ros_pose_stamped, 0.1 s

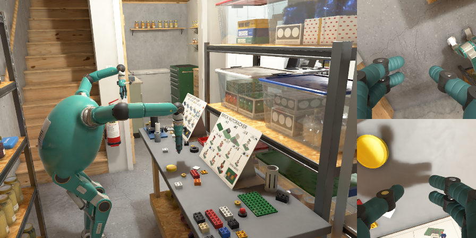R 443 -583 88, 0 2 -100, 51 86 2, 31, tips 0 -25 146, 12 24 146, -12 23 146. L 441 347 242, -1 0 -100, -58 -81 0, 31, tips 0 25 145, 12 -23 147, -12 -23 147. Base. Camera -259 -1866 683, 46 84 -27, 87 -49 -3
right_pose: {position: {x: 0.4433, y: -0.5832, z: 0.0885}, orientation: {x: -0.264, y: -0.964, z: -0.008, w: 0.002}}
right_gripper: {position: 0.0313}
right_thumb: {thumb_x: 0.0000, thumb_y: -0.0248, thumb_z: 0.1456}
right_index: {index_x: 0.0115, index_y: 0.0237, index_z: 0.1464}
right_middle: {middle_x: -0.0115, middle_y: 0.0234, middle_z: 0.1464}
left_pose: {position: {x: 0.4406, y: 0.3471, z: 0.2420}, orientation: {x: -0.952, y: 0.307, z: 0.003, w: 0.001}}
left_gripper: {position: 0.0310}
left_thumb: {thumb_x: 0.0000, thumb_y: 0.0248, thumb_z: 0.1454}
left_index: {index_x: 0.0115, index_y: -0.0233, index_z: 0.1467}
left_middle: {middle_x: -0.0115, middle_y: -0.0233, middle_z: 0.1467}
base: {forward: 0.0000, left: 0.0000, turn_left: 0.000}

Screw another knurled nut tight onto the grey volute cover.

right_pose: {position: {x: 0.4400, y: -0.6372, z: 0.0815}, orientation: {x: -0.247, y: -0.969, z: -0.008, w: 0.002}}
right_gripper: {position: 0.0312}
right_thumb: {thumb_x: 0.0000, thumb_y: -0.0247, thumb_z: 0.1455}
right_index: {index_x: 0.0115, index_y: 0.0242, index_z: 0.1464}
right_middle: {middle_x: -0.0115, middle_y: 0.0232, middle_z: 0.1463}
left_pose: {position: {x: 0.4407, y: 0.3471, z: 0.2420}, orientation: {x: -0.952, y: 0.307, z: 0.003, w: 0.001}}
left_gripper: {position: 0.0317}
left_thumb: {thumb_x: 0.0000, thumb_y: 0.0245, thumb_z: 0.1453}
left_index: {index_x: 0.0115, index_y: -0.0237, index_z: 0.1468}
left_middle: {middle_x: -0.0115, middle_y: -0.0236, middle_z: 0.1468}
base: {forward: 0.0000, left: -0.0002, turn_left: 0.000}
